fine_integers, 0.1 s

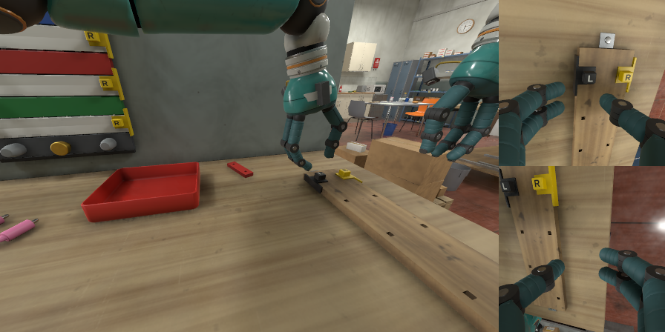R 486 -319 964, -8 26 -96, 26 -93 -27, 37, tips 0 -28 146, 12 27 147, -12 26 147. L 522 -130 935, 6 -26 -96, 26 -93 27, 37, tips 0 28 145, 12 -26 147, -12 -27 146. Base. Head 0 24. Camera 200 0 1056, 91 0 -40, 0 -100 0
48581,-31911,96414,-28438,-3981,685,3681,0,-2753,14573,1151,2673,14681,-1152,2604,14674,52159,-12953,93498,28443,3851,358,3700,0,2786,14529,1151,-2589,14653,-1151,-2658,14644,0,0,0,-20,4172

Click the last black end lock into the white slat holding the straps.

51980,-32819,96414,-28450,-3981,661,3698,0,-2757,14568,1151,2689,14678,-1151,2609,14638,53662,-14156,93599,28440,3806,426,3738,0,2850,14545,1151,-2622,14661,-1152,-2584,14634,7,-10,0,-50,4166
